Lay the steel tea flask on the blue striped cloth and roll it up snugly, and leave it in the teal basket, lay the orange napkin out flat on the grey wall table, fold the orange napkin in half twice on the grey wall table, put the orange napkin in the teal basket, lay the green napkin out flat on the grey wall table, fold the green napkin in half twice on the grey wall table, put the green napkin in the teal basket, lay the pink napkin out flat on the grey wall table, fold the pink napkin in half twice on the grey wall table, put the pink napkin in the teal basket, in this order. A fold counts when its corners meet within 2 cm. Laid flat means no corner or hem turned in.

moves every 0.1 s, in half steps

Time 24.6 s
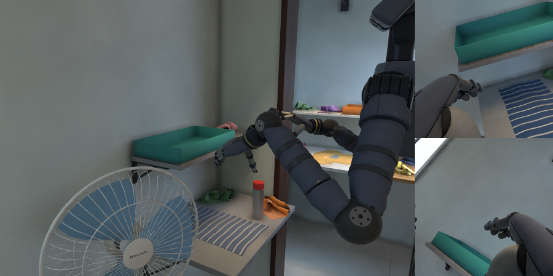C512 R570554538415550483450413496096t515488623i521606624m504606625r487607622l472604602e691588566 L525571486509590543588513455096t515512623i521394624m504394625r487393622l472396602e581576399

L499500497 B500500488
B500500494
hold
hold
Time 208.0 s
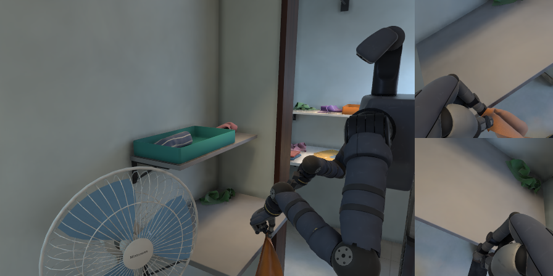C512 R583637540507599486426515565000t510548620i521547625m506544568r490541560l479540555e653607587 L554638495527595512575486435000t515456624i516446626m506455563r490457556l478458551e581599396

hold
hold
hold
hold
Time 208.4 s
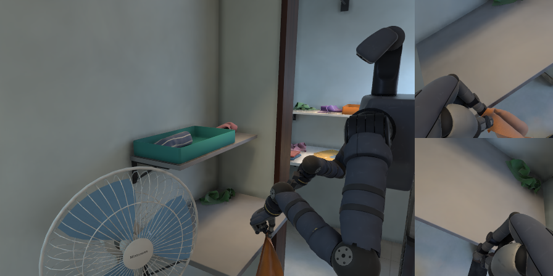C512 R583637540507599486426515565000t510548620i521547625m506544568r490541560l479540555e653607587 L554638495527595512575486435000t515456624i516446626m506455563r490457556l478458551e581599396

hold
hold
hold
hold
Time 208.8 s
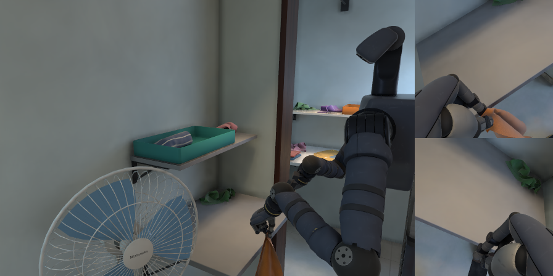C512 R583637540507599486426515565000t510548620i521547625m506544568r490541560l479540555e653607587 L554638495527595512575486435000t515456624i516446626m506455563r490457556l478458551e581599396

hold
hold
hold
hold
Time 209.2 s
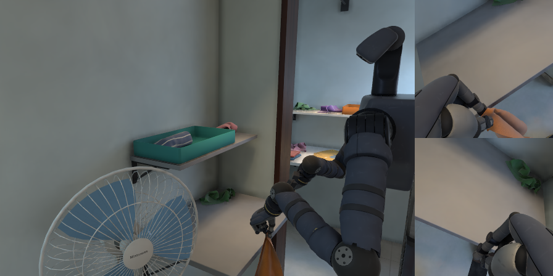C512 R583637540507599486426515565000t510548620i521547625m506544568r490541560l479540555e653607587 L554638495527595512575486435000t515456624i516446626m506455563r490457556l478458551e581599396

hold
hold
hold
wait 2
R503502499
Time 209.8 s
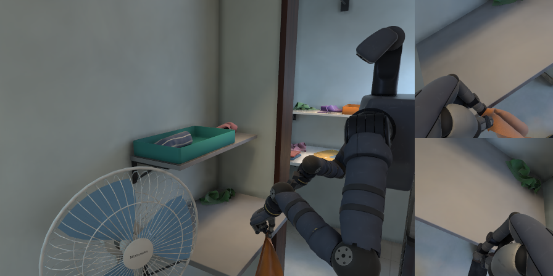C512 R583637540507599486426515565000t510548620i521547625m506544568r490541560l479540555e653607587 L554638495527595512575486435000t515456624i516446626m506455563r490457556l478458551e581599396

R508510495496502505500t501497501i500502500m500499501r500500501
R518522488490502509500t501493502i500505502m500499503r500500502l500500502
R526538478484504513500t501485502i499512503m500500505r500498503
R530552473479506515500t502488502i500510503m500500505r500498504
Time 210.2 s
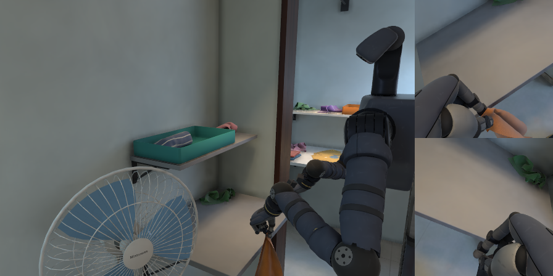C512 R586642537501598479426515566000t510542622i521552626m506543571r490541562l478540556e661607587 L554638495527595512575486435000t515456624i516446626m506455563r490457556l478458551e581599396

R529558470478506519500t501486501i498513501r500499503l500500502
R522560470478506519500t502496501i499504500
R514562469478506519500t502491501i498509499r500501501e552498492
R507564471480506518500t502498501i498502499l500499501e541500488
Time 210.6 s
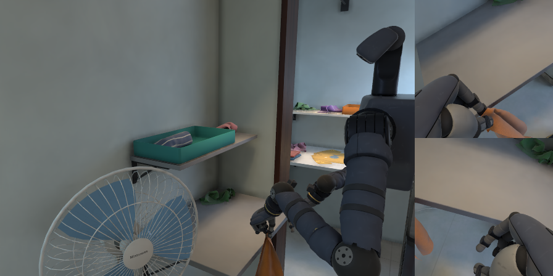C512 R591655530487592463427516566008t512530623i520563627m506544574r490540565l478540558e676608586 L554638495527595512575486435000t515456624i516446626m506455563r490457556l478458551e581599396

R499564470484506519500t501492500i497509499e533508476
R495564468484508519500t501498500i498502499e526514467
R492564465485508518500t501493500i498507499
R489562463487506516500t501496501i499504500l501500501
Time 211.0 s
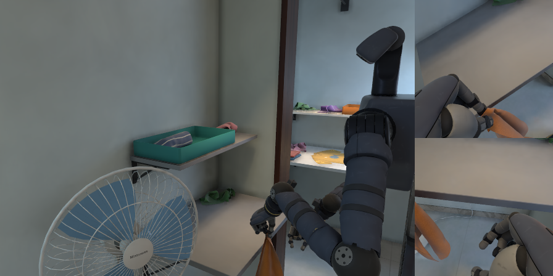C512 R589669522472584453428515568017t514525624i517569626m506544574r490540566l478539559e682610579 L554638495527595511575486435000t515456624i516446626m506455563r490457556l478458551e581599396

R485560462487506516500t501494500i499506500
R483560461487506516500t501496500i499504500
R481560460488506515500t501496500i499504500e496522438
R480556462489506513500t500497501i499503500e490520438
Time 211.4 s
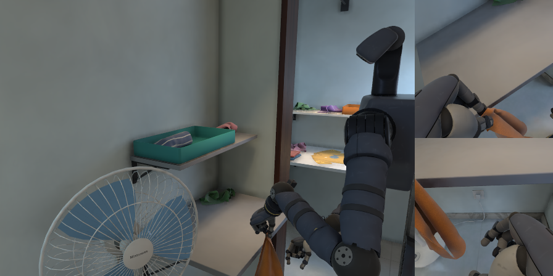C512 R585682513461575447429513570026t515518624i515575626m506544574r490540566l479539560e683615566 L554638495527595511575486435000t515456624i516446626m506455563r490457556l478458551e581599396

R484544470491506512500e491516445
R489532479493504508500t500499500e493512457
R494516489i500501500
hold
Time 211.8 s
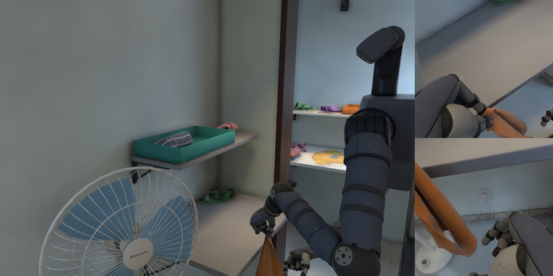C512 R582689508455570444430513571029t515516624i515577626m506544574r490540566l479539560e681618557 L554638495527595512575486435000t515456624i516446626m506455563r490457556l478458551e581599396

hold
R500500500
hold
R498500499
R493502495
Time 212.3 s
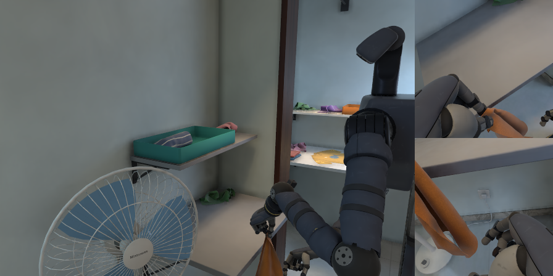C512 R582690508455570444431513571029t515516624i515578626m506544574r490540566l479539560e681618557 L554638495527595512575486435000t515456624i516446626m506455563r490457556l478458551e581599396

R487506490500498500500i500499500
R481508484500496500500
R476512480502494501500t500501500
R472512478502494501500i500499500
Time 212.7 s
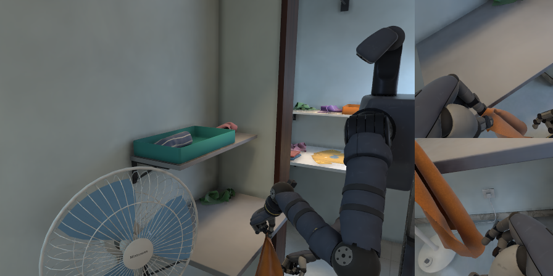C512 R577692504457570443428512568029t515517624i515577626m506544574r490540566l479539560e676619554 L554638495527595511575486435000t515456624i516446626m506455563r490457556l478458551e581599396

R472512478500496500500
R473514476500496500500t500505499i500494499m500500499r500500499l500500499
R472512478500494500500t501500500i500499500m500500501r499500500l500499500e462504487
R477508482t500501500m500500501e468502494
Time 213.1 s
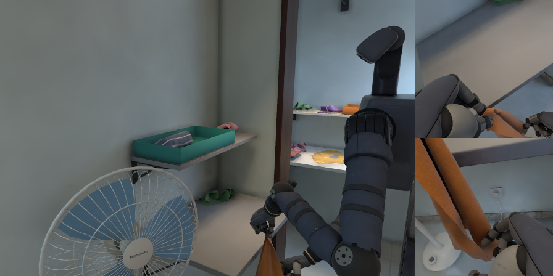C512 R571695499459570441426512566025t515519624i515574625m506543574r490540566l479539560e669620550 L554638495527595512575486435000t515456624i516446626m506455563r490457556l478458551e581599396

R485508490500498500500r500500501
R494504493500498500500
hold
R500500500
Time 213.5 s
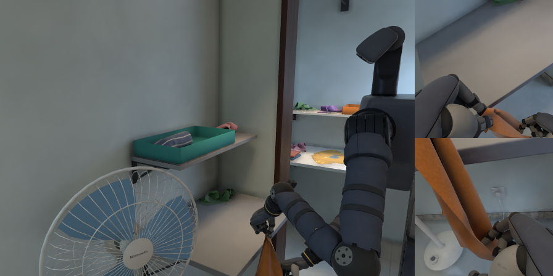C512 R570695498460570441425512565026t515519624i515576626m506543574r490540566l479538560e666621549 L554638495527595512575486435000t515456624i516446626m506455563r490457556l478458551e581599396

Rl500501500
hold
hold
hold
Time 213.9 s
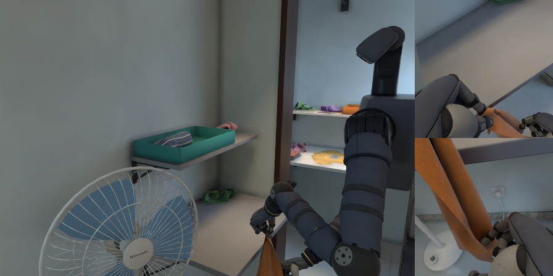C512 R570695498460570441425512565026t515519624i515576626m506543574r490540566l479539560e666621549 L554638495527595512575486435000t515456624i516446626m506455563r490457556l478458551e581599396

hold
hold
hold
hold
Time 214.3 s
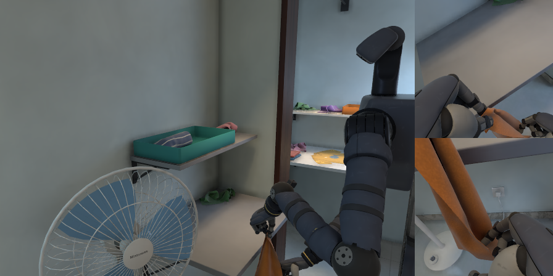C512 R570695498460570441425512565026t515519624i515576626m506543574r490540566l479539560e666621549 L554638495527595512575486435000t515456624i516446626m506455563r490457556l478458551e581599396

hold
hold
hold
hold
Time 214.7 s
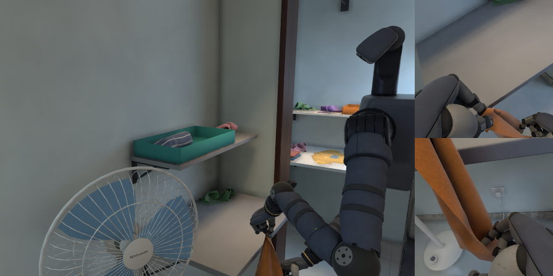C512 R570695498460570441425512565026t515519624i515576626m506543574r490540566l479539560e666621549 L554638495527595512575486435000t515456624i516446626m506455563r490457556l478458551e581599396

hold
hold
hold
Rt500505500i500494500
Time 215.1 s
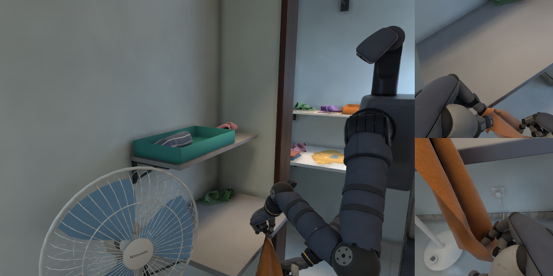C512 R570695498460570441425512565026t515519624i515576626m506543574r490540566l479539560e666621549 L554638495527595512575486435000t515456624i516446626m506455563r490457556l478458551e581599396

hold
Ri500494500
Ri500497499
Rt501507499i501492498m500500498r500500498l500500498
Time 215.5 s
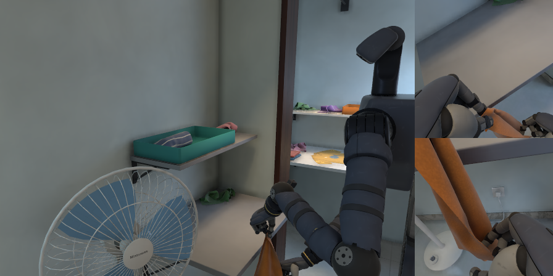C512 R570695498460570441425512565017t515524624i516569625m506543574r490540566l479539560e666621549 L554638495527595512575486435000t515456624i516446626m506455563r490457556l478458551e581599396

Rt500499500i500499500m500501500r500500499l500499500
Rt500505499i500494499m500500499l500500499
Rt499502501i499499501m500500501r500500501l500500501
Ri500497501
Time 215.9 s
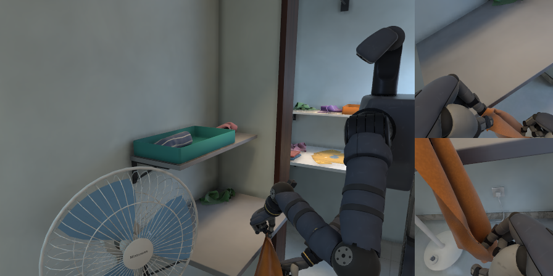C512 R570695498460570441425512565011t515528624i515564625m506543574r490540566l478539559e666621549 L554638495527595512575486435000t515456624i516446626m506455563r490457556l478458551e581599396

Rt500502501i500498501
Rt501506499i501494499l501500500
Rt501517495i502484495m500500497r500500497l501500498
Rt500505500i500495500m500500501r499500500l501500500
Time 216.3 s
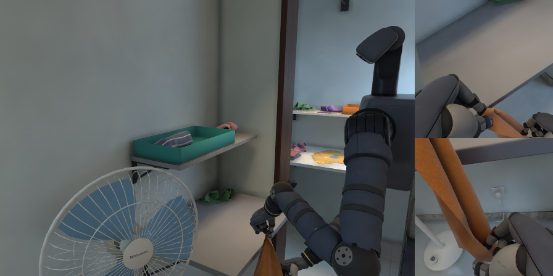C512 R570695498460570441425512565000t516539622i517554623m506543573r490540565l479539559e666621549 L554638495527595512575486435000t515456624i516446626m506455563r490457556l478458551e581599396

Rm500500501r500500501
Rt500498502i500501502l500500501
Rt500502501i500497501
Rt500505500i501495500
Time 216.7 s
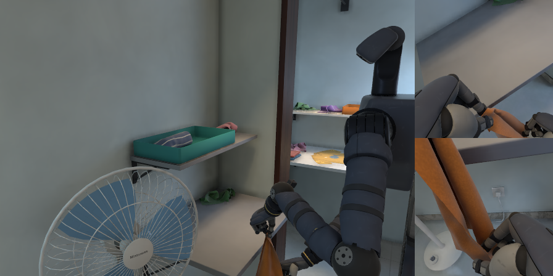C512 R570695498460570441425512565000t515537625i516555626m506543574r490540566l479539560e666621549 L554638495527595512575486435000t515456624i516446626m506455563r490457556l478458551e581599396

Rt500506500i501493499
Rt500506500i501493498
Rt500507499
Rt500507498
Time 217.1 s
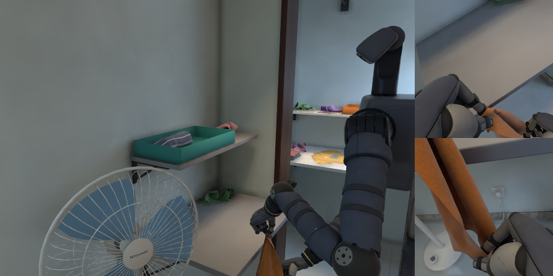C512 R570695498460570441425512565000t515539626i516553626m506543574r490540566l479539560e666621549 L554638495527595512575486435000t515456624i516446626m506455563r490457556l478458551e581599396

Rt502519492i503481492m500500498r500500498l500500498
Rt504530485i506470485m500500497r500500497
Rt504535482i506466481m500500497l501500497
Rm500500497r500500497
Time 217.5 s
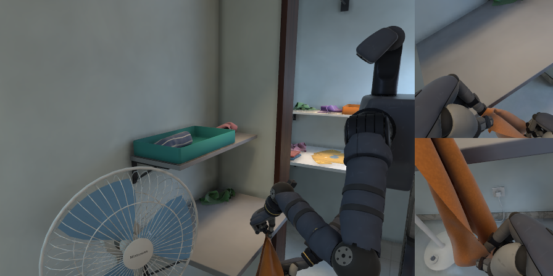C512 R570695498460570440425512565000t509542624i518546624m506544571r490540563l479539557e666621549 L554638495527595512575486435000t515456624i516446626m506455563r490457556l478458551e581599396

Rm500500497r500500497l501501497
Rt511533485m500500497r500500497
Rt513528487i504479486m500500497r500500497l500500498
Ri504484489m500500497r500500497l500500498
